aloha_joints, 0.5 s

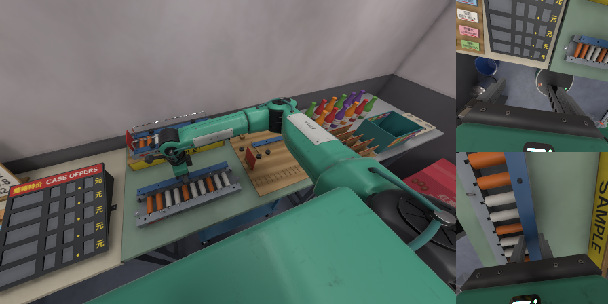R joints 78 17 -94 102 -103 85 -5, 503 16 916, 0 0 -100, 100 -1 0, 27. L joints 19 104 0 132 113 -95 41, 352 414 1173, 0 0 -100, 0 -100 0, 110. Torso joints 687. Base. Head -22 50. Camera 126 -26 1474, 59 -24 -77, -37 -93 0
[0.332, 1.814, -0.007, 2.309, 1.965, -1.652, 0.713, 1.00, 1.353, 0.304, -1.637, 1.772, -1.806, 1.485, -0.080, 0.25, 0.687, 0.000, 0.000, 0.000, -0.384, 0.871]

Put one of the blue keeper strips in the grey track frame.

[0.333, 1.813, -0.009, 2.308, 1.964, -1.653, 0.713, 1.00, 1.349, 0.306, -1.639, 1.771, -1.811, 1.480, -0.082, 0.16, 0.687, 0.000, 0.000, 0.000, -0.383, 0.871]
